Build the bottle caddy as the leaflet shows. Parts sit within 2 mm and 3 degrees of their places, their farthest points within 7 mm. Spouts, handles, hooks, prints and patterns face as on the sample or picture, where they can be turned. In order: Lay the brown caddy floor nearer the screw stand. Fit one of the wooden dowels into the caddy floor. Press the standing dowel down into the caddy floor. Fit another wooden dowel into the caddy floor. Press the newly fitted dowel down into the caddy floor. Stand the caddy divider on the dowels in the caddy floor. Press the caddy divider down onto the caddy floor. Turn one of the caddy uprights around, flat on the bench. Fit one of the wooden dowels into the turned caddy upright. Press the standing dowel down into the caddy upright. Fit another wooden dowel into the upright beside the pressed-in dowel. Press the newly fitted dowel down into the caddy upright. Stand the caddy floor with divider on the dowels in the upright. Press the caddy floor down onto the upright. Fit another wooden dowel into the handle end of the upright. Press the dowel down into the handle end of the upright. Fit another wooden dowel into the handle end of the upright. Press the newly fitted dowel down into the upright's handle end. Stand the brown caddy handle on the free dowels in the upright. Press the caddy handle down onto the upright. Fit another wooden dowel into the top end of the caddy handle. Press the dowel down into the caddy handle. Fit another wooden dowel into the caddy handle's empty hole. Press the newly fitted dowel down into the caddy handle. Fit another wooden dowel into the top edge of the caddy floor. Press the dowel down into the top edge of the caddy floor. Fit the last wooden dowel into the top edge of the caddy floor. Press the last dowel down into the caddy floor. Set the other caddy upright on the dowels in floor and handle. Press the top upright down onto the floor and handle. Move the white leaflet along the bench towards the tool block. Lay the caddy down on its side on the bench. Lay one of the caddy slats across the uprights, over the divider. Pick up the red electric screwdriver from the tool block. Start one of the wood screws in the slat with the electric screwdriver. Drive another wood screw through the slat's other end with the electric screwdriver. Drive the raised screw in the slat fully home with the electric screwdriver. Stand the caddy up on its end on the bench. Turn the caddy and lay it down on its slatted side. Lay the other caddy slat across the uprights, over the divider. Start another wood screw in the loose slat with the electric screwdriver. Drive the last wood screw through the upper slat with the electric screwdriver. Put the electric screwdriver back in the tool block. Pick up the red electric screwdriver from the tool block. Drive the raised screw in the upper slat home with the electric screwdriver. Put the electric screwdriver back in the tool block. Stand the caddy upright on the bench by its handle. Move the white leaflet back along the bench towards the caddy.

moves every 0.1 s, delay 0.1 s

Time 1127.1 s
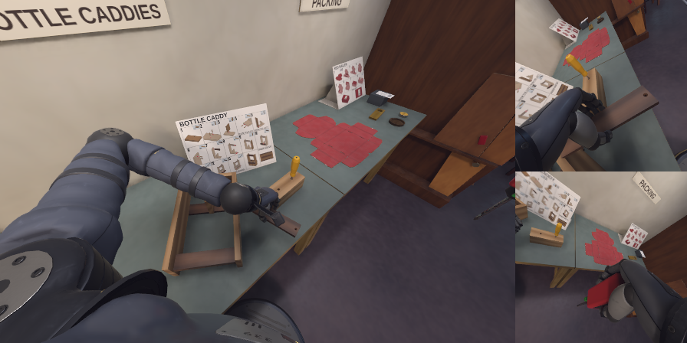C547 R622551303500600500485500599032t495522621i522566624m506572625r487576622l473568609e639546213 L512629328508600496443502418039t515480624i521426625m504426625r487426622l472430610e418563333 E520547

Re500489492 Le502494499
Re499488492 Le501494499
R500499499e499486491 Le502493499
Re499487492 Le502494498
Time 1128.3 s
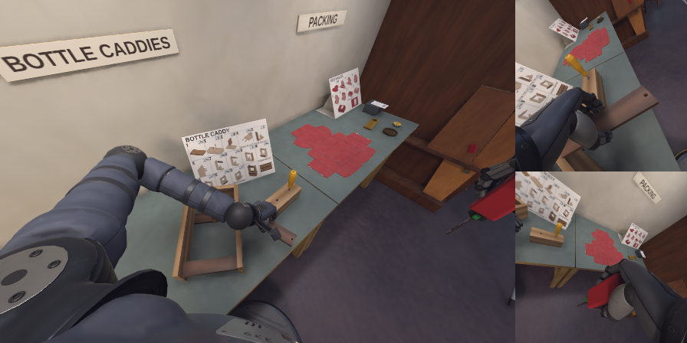C547 R622572302500600500485500599032t494522621i522566624m506572625r488576622l473568609e638550205 L512650328508600496443502418039t515480624i521426625m504426625r487426622l472430610e420575331 E520547

hold
hold
L500499499
hold
hold
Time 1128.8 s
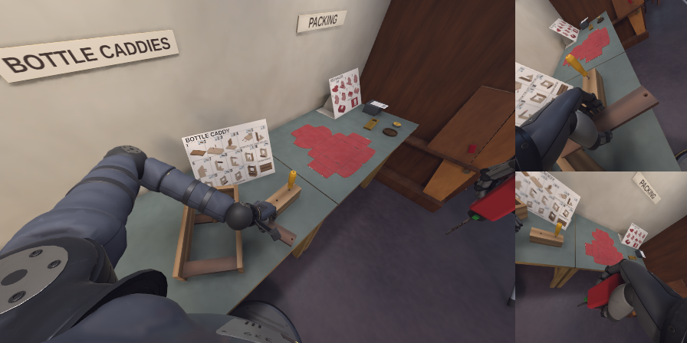C547 R622572303500600500485500599032t494522621i522566624m506572625r488576622l473568609e638550205 L512650328508600496443502418039t515480624i521426625m504426625r487426622l472430610e420575331 E520547

L497497502501499500500
L494493504501497501500
L487486509502494503500
L480481514504491504500
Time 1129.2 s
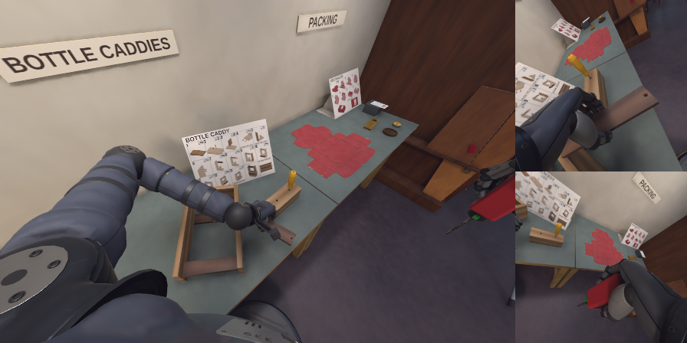C547 R622572303500600500485500599032t494522621i522566624m506572625r488576622l473568609e638550205 L510648329507600498446502416039t515480624i521426625m504426625r488426622l472430610e418573331 E520547

L471479518505487504500e483486495
L464480521505485503500e479484492
L458486520504484502500
L454492518503484501500
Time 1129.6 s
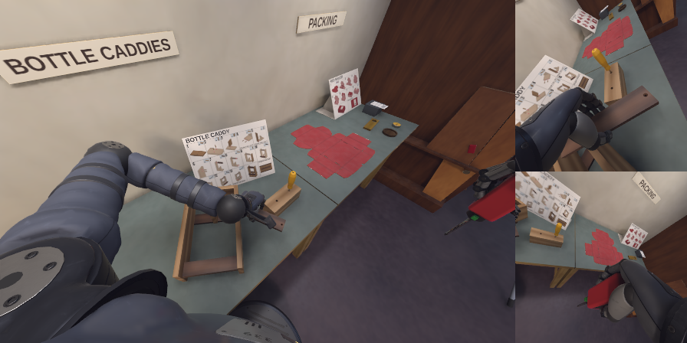C547 R622573303500600500485500599032t494522621i522566624m506572625r488576622l473568609e638550204 L497641338502600505463506407039t515480624i521426625m504426625r487426622l472430610e409568327 E520547

L452496517502483500500
L451498515502483498500e466490476
L450500513501484497500
L450500512500485496500
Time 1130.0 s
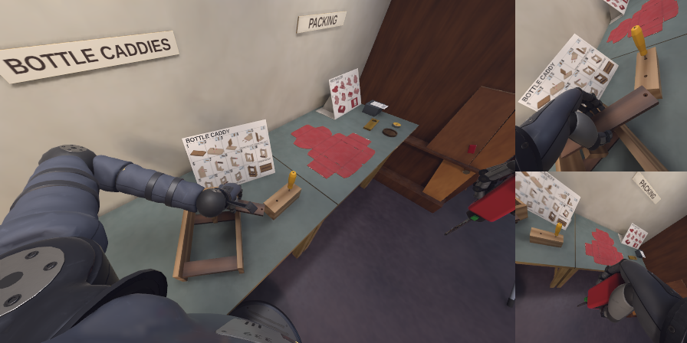C547 R622573303500600500485500599032t494522621i522566624m506572625r488576622l473568609e638550204 L476639345502600509487509401039t515480624i521426625m504426625r488426622l472430610e394564316 E520547

L455503510500487496500
L463507509500488496500t502472492m501508499r500504499
L474510507500491497500
L485512504499494498500
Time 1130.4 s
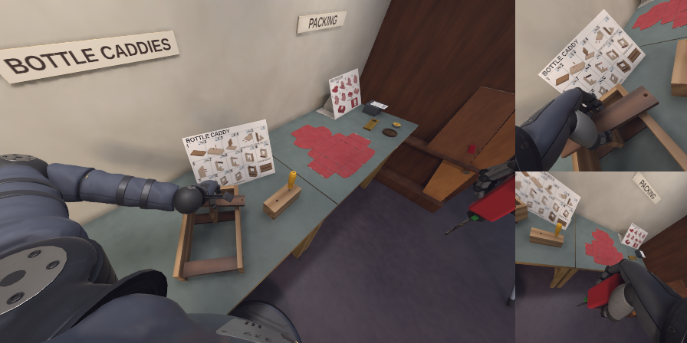C547 R622572303500600500485500599032t494522621i522566624m506572625r488576622l473568609e638550205 L459641349506599509506509401039t515480624i521426625m504426625r487426622l472430610e385562306 E520547

L493510502500497499500
L498507500
hold
hold
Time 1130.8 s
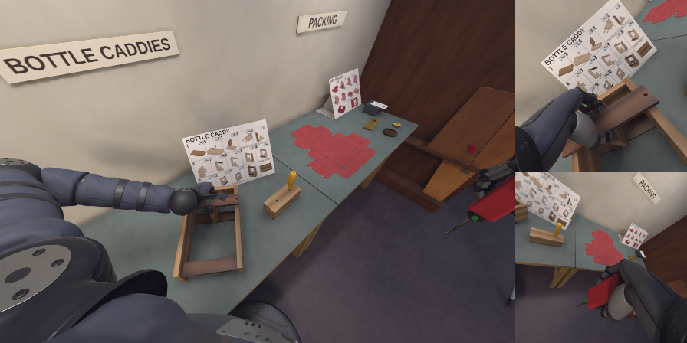C547 R622573303500600500485500599032t494522621i522566624m506572625r488576622l473568609e638550204 L456645350507599509510508401039t515480624i521426625m504426625r487426622l472430610e384562306 E520547

hold
L500500500
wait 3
L499501500499500500500
L498504500
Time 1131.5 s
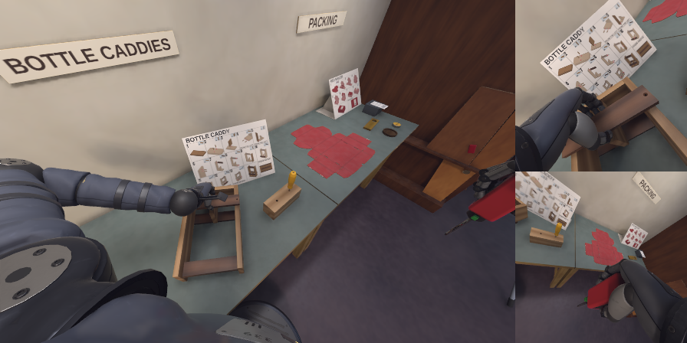C547 R622573303500600500485500599032t494522621i522566624m506572625r488576622l473568609e638550204 L456645350507599509510508401039t515480624i521426625m504426625r487426622l472430610e384562306 E520547

L498506500498500499500
L498508500
L498508500499500500500
L499507500
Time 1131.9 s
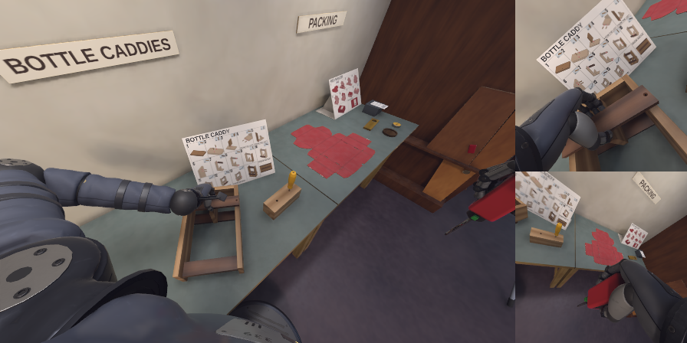C547 R622573303500600500485500599032t494522621i522566624m506572625r488576622l473568609e638550204 L455648350508599507510506401039t515480624i521426625m504426625r487426622l472430610e385563306 E520547

L500505500
L500503500
L499502499
hold
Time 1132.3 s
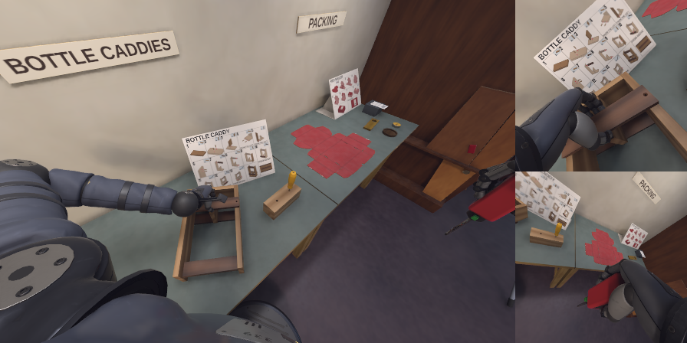C547 R622573303500600500485500599032t494522621i522566624m506572625r488576622l473568609e638550205 L455650350508599507510506401039t515480624i521426625m504426625r487426622l472430610e385564307 E520547

hold
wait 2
L499502499499501500500
L499501498
hold
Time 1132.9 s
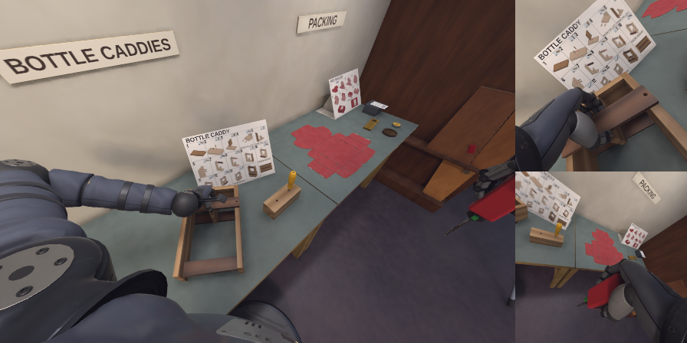C547 R622573303500600500485500599032t494522621i522566624m506572625r488576622l473568609e638550205 L455650350508599507509506401039t515480624i521426625m504426625r487426621l472430610e385564306 E520547

L499502498
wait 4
L499502499
hold
hold
L500500500500500500500
hold
hold
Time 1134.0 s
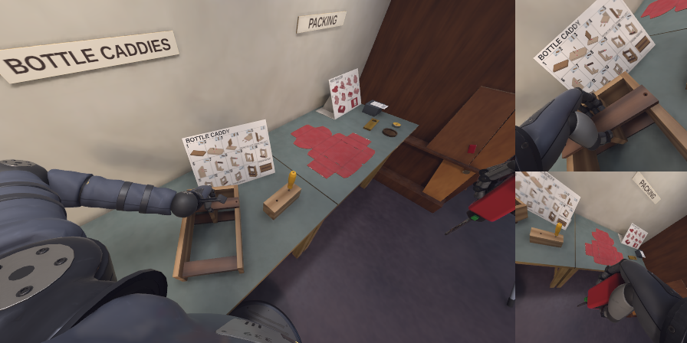C547 R622573303500600500485500599032t494522621i522566624m506572625r488576622l473568609e638550205 L455650350508599507509506401039t515480624i521426625m504426625r487426622l472430610e385564306 E520547

hold
Lt500472492i499517496m500508498r500503500
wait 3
Lt500480496i500512498m500506499
Lt500494499i500504499m500502499r500501500
Lt500501500i500499500m500499500r500499500l500499500
Lt500502500i500498500m500497500r500497500l500497500
Lt500502500i500496500m500496500r500496500l500496500
Lt500504500i500495500m500495500r500495500l500494500
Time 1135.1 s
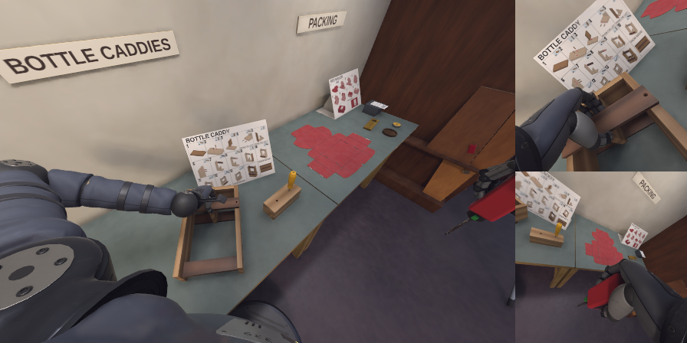C547 R622573303500600500485500599032t494522621i522566624m506572625r488576622l473568609e638550205 L455650350508599507509506401044t515483624i521424625m504424625r487424622l472428610e385564306 E520547

Lt500509500i500491500m500492500r500491500l500486500
Lt500507500i500494500m500493500
Lm500494500l500491499
Lt500501500m500496500
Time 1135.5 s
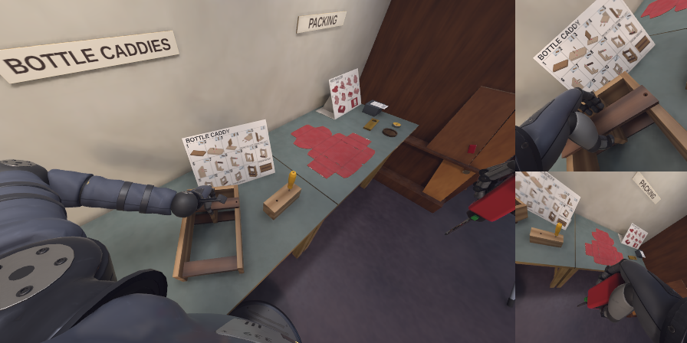C547 R622573303500600500485500599032t494522621i522566624m506572625r488576622l473568609e638550205 L455650350508599507509506401059t515491624i521416625m504416625r487415622l472414610e385564306 E520547

Lm500499500
Lm500501500
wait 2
L499498499
L499495499
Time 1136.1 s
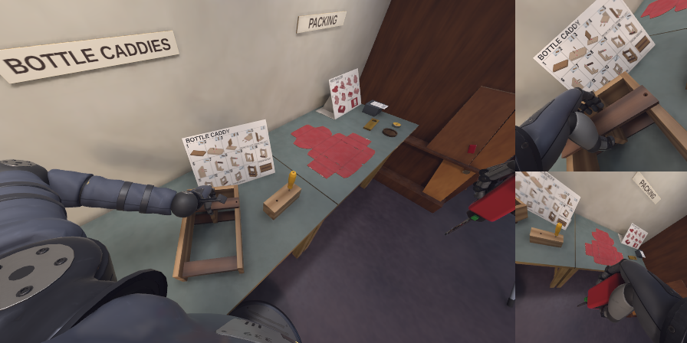C547 R622573303500600500485500599032t494522621i522566624m506572625r488576622l473568609e638550204 L455650350508599507509506401060t515491624i521416625m504415625r487415622l472413609e385563306 E520547

L498489499499501500500
L498482499499503500500
L498476501500506500500
L498474503500510501500
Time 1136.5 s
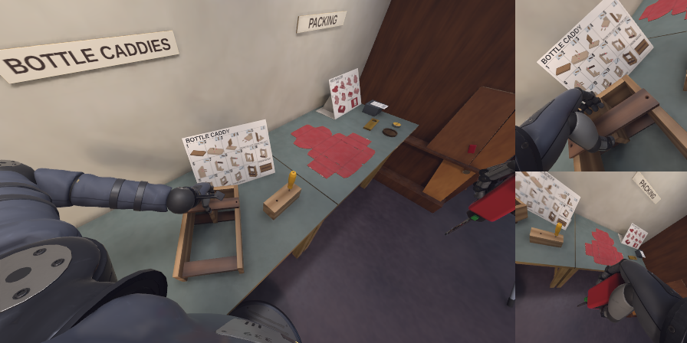C547 R622573303500600500485500599032t494522621i522566624m506572625r488576622l473568609e638550204 L454643349508600506505505400060t515491624i521416625m504415625r487415622l472413609e382560302 E520547

L498472507500514501500
L498472510500517502500
L498472511500518502500
L498473511499518502500
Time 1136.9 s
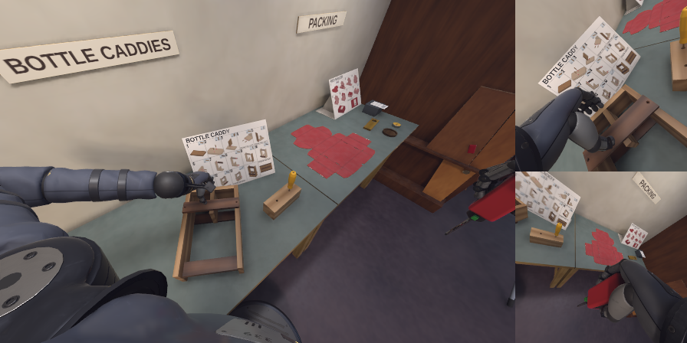C547 R622573303500600500485500599032t494522621i522566624m506572625r488576622l473568609e638550205 L454631353506600504481505402060t515491624i521416625m504415625r487415622l472413609e377555295 E520547

L499473511499519502500
L499473511499519502500
L498473511500519502500
L498473510500519502500
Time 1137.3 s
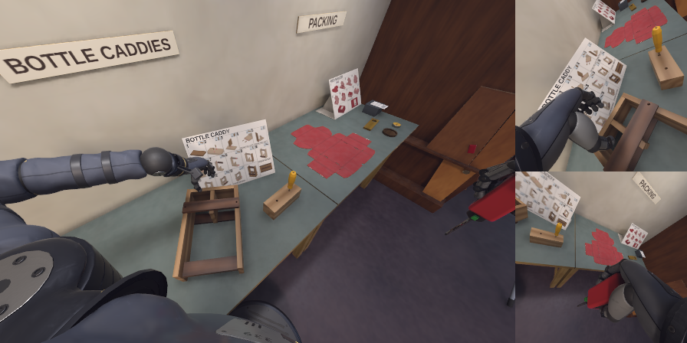C547 R622573303500600500485500599032t494522621i522566624m506572625r488576622l473568609e638550204 L453619358504600501455503411060t515491624i521416625m504415625r487415622l472413609e375553291 E520547

L499472510500518502500
L499473510499518502500
L499475509499517502500
L499479507500515501500
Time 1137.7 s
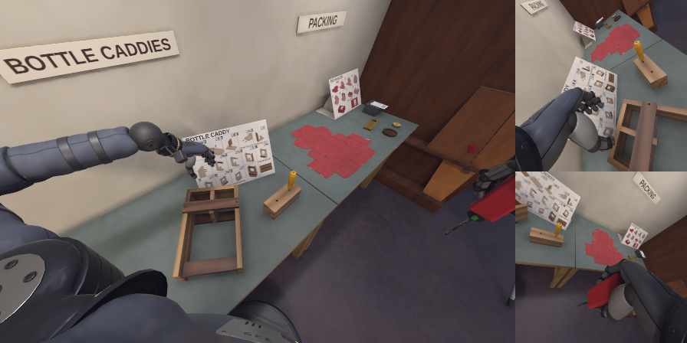C547 R622573303500600500485500599032t494522621i522566624m506572625r488576622l473568609e638550204 L453608362501600500433501425060t515491624i521416625m504415625r487415622l472413609e376552292 E520547

L499485505500511501500
L499491503500507501500
L500496501
hold
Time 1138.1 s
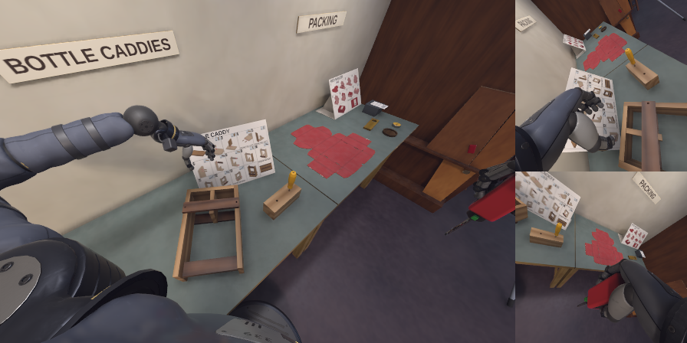C547 R622573303500600500485500599032t494522621i522566624m506572625r488576622l473568609e638550204 L453603364500600500425500434060t515491624i521416625m504415625r487415622l472413609e376552294 E520547

hold
L499500499
hold
R499498500
Re501506503 L500499500e500505500
Re501511505 Le500511500
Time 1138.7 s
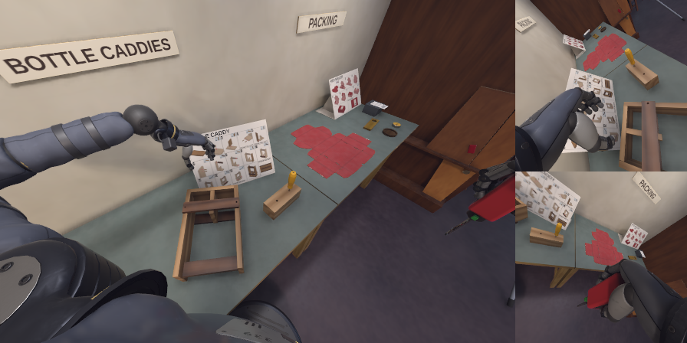C547 R622572303500600500485500599032t494522621i522566624m506572625r488576622l473568609e638551205 L453603364500600500425500433060t515491624i521416625m504415625r487415622l472413609e376552294 E520547

Re501514506 Le500515500
Re501515507 Le500516500
Re501516508 Le500517501
Re501516509 Le501517501
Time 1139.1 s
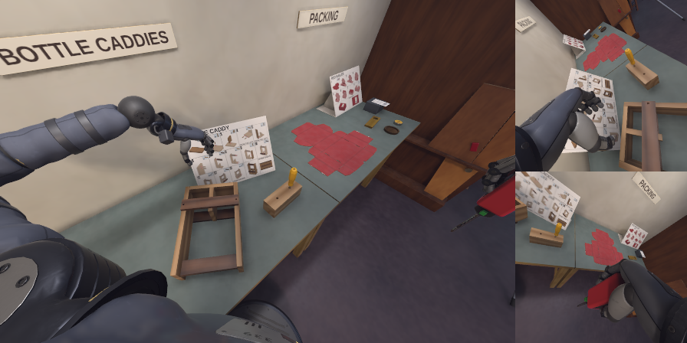C547 R622566303500600500485500599032t494522621i522566624m506572625r488576622l473568609e638550208 L453596364500600500425500433060t515491624i521416625m504415625r487415622l472413609e376552294 E520547

Re501514508 L499500500e501515501
Re501511507 Le501512501
R500499499e500508505 Le501509501
Re500505502
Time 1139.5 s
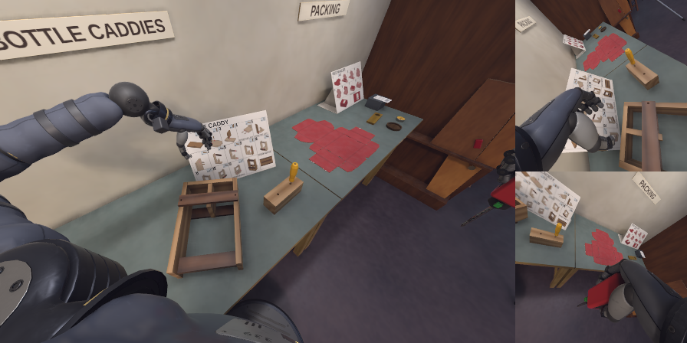C547 R622559303500600500485500599032t494522621i522566624m506572625r488576622l473568609e639549210 L453589364500600500425500433060t515491624i521416625m504415625r487415622l472413609e377551294 E520547

hold
hold
hold
hold
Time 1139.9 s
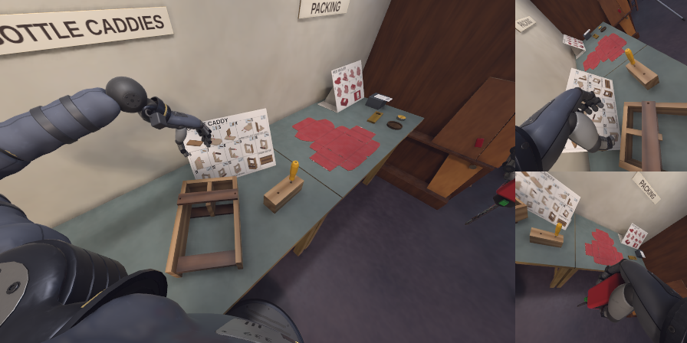C547 R622558303500600500485500599032t494522621i522566624m506572625r488576622l473568609e639548210 L453588364500600500425500433060t515491624i521416625m504415625r487415622l472413609e377550294 E520547

B499500499
B494500490
B484500472
L501499497 B473501454
R500497493 B465502442
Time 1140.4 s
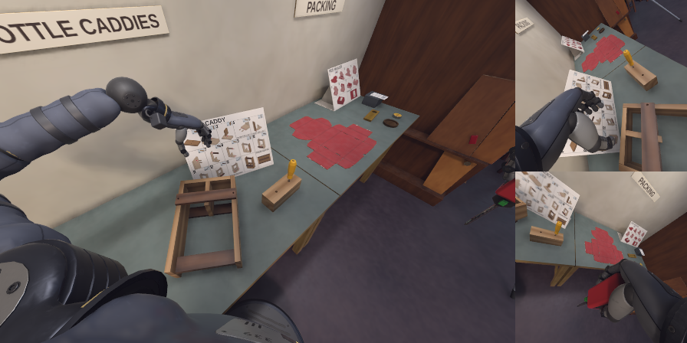C547 R622558302500600499485501599032t494522621i522566624m506572625r488576622l473568609e638548204 L453589363500600499425500433060t515491624i521416625m504415625r487415622l472413609e378550293 E520547

R501497492 L501497494 B463502439
B467502446
B475501459
R497500506 B486500477
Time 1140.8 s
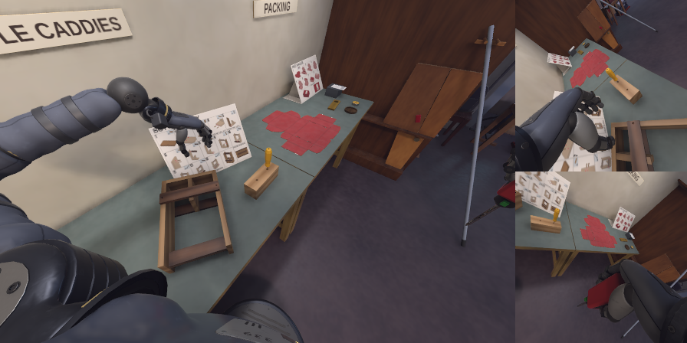C547 R622557302500600501485499599032t494522621i522566624m506572625r488576622l473568609e638548209 L453587364500600500425500433060t515491624i521416625m504415625r487415622l472413609e377550297 E520547

R498500507 L498503505 B496500496
R499500506 L498502504 B500500508
L499501502 B501500517
B500500524
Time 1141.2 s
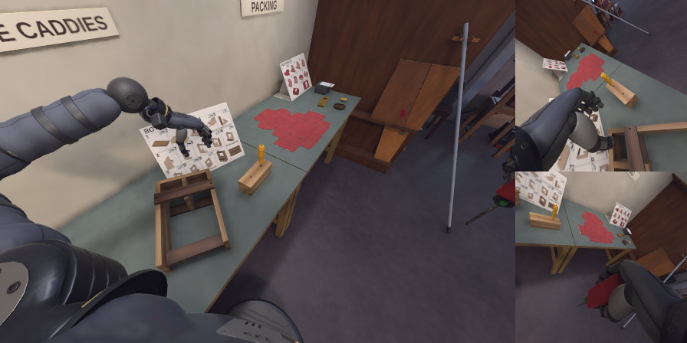C547 R622558303500600500485500599032t494522621i522566624m506572625r488576622l473568609e639548211 L453588364500600500425500433060t515491624i521416625m504415625r487415622l472413609e376550293 E520547

R498497498 L498499497 B500500532
B500500540
L498500500 B500500547
B500500554
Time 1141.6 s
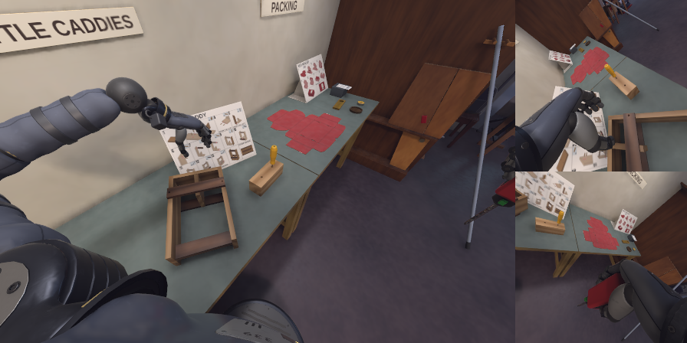C547 R622557303500600500485500599032t494522621i522566624m506572625r488576622l473568609e639548214 L452588364500600500425500433060t515491624i521416625m504415625r487415622l472413609e375550292 E520547

R499499501 B500500560
B500500565
L498500499 B500500570
B500500574
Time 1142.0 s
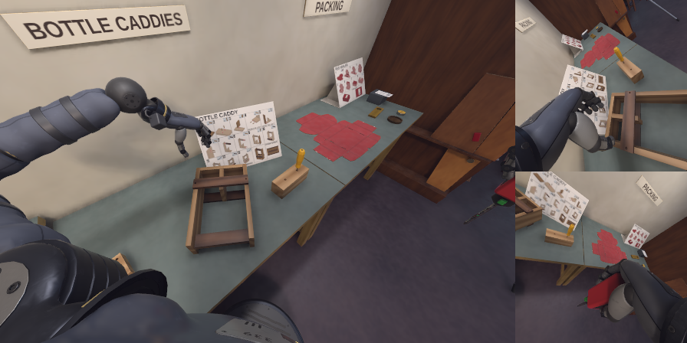C547 R622558303500600500485500599032t494522621i522566624m506572625r488576622l473568609e639548215 L452588364500600500425500433060t515491624i521416625m504415625r487415622l472413609e374550291 E520547

R499499500 B500500578
B500500581
B500500583
B500500584
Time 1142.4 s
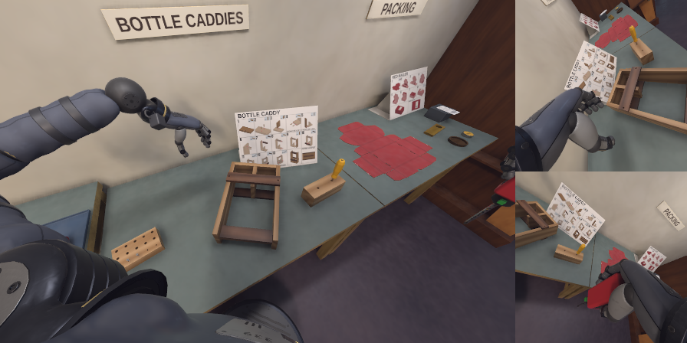C547 R622558303500600500485500599032t494522621i522566624m506572625r488576622l473568609e639548215 L452588364500600500425500433060t515491624i521416625m504415625r487415622l472413609e374550290 E520547

B500500584
B500500584
B500500583
B500500581
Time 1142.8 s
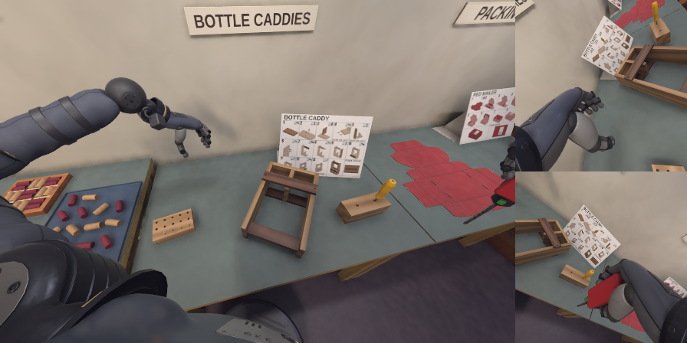C547 R622558303500600500485500599032t494522621i522566624m506572625r488576622l473568609e639548215 L452588364500600500425500433060t515491624i521416625m504415625r487415622l472413609e374550290 E520547

B500500578
B500500574
B500500569
B500500564
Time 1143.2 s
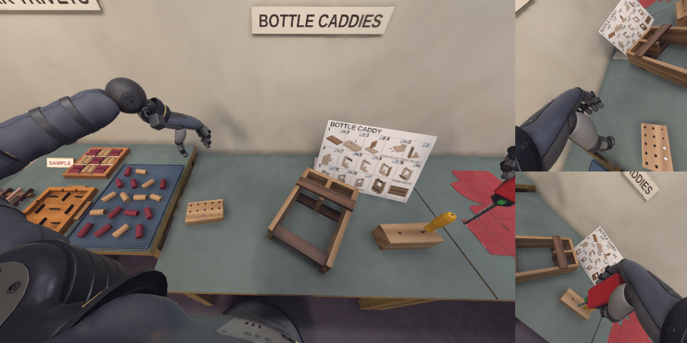C547 R622558303500600500485500599032t494522621i522566624m506572625r488576622l473568609e639548214 L452588364500600500425500433060t515491624i521416625m504415625r487415622l472413609e375550291 E520547

B500500558
B500500552
B500500545
B500500538
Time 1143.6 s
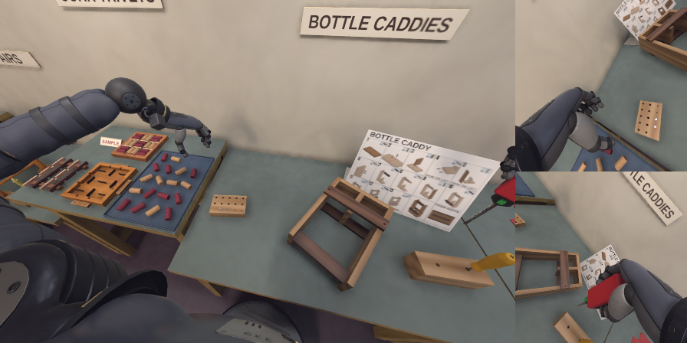C547 R622558303500600500485500599032t494522621i522566624m506572625r488576622l473568609e639548213 L452588364500600500425500433060t515491624i521416625m504415625r487415622l472413609e375550292 E520547

L501499500 B500500531
R501499498 B500500523
B500500514
L501500499 B500500506
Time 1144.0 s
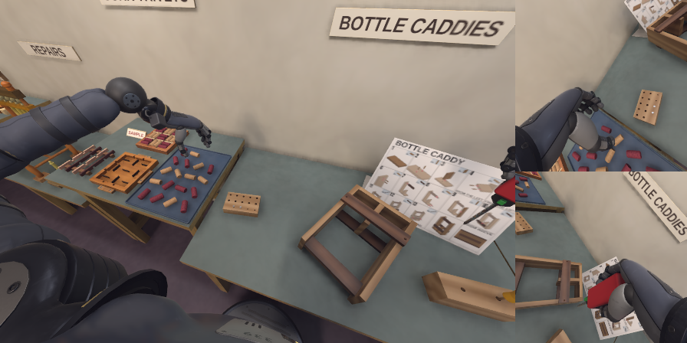C547 R622558303500600500485500599032t494522621i522566624m506572625r488576622l473568609e639548211 L452588364500600500425500433060t515491624i521416625m504415625r487415622l472413609e376550294 E520547

hold
hold
L500500500
hold
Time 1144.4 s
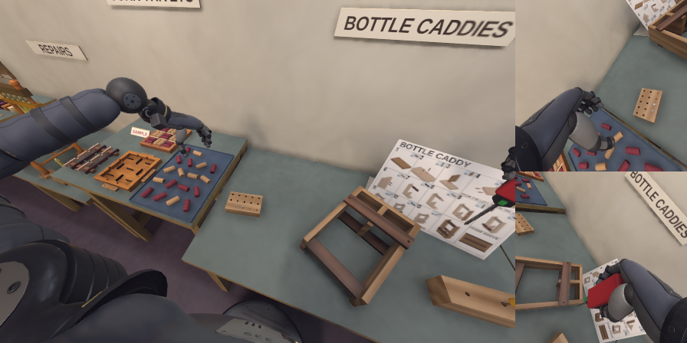C547 R622558303500600500485500599032t494522621i522566624m506572625r488576622l473568609e639548211 L453588364500600500425500433060t515491624i521416625m504415625r487415622l472413609e376550294 E520547

hold
hold
R495501501500499500500
R489503503500498500500
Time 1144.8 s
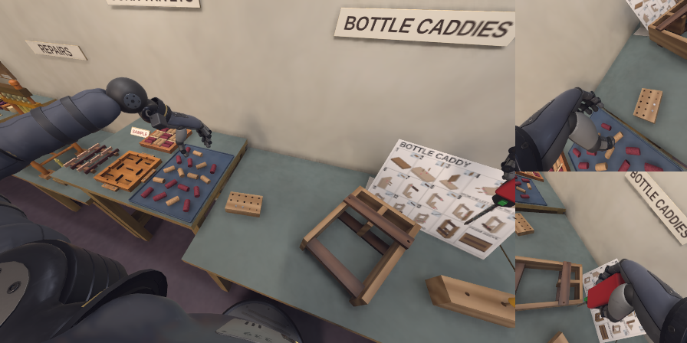C547 R621558303500600500484500599032t494522621i522566624m506572625r488576622l473568609e639548211 L453588364500600500425500433060t515491624i521416625m504415625r487415622l472413609e377550294 E520547

R478507507500497500500
R469510510500495500500
R461514513500494500500
R456517514500493501500
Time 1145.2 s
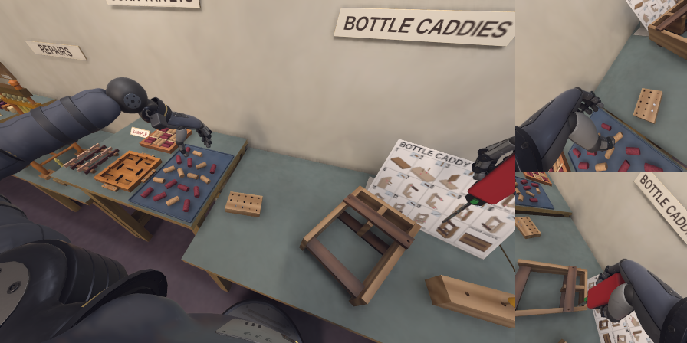C547 R609563307500600500478500598032t494522621i522566624m506572625r488576622l473568609e639549216 L453588364500600500425500433060t515491624i521416625m504415625r487415622l472413609e377550294 E520547

R453518515500493501500
R453518515500493501500
R453517515500492501500e498500529
R453517515501492501500e497501531
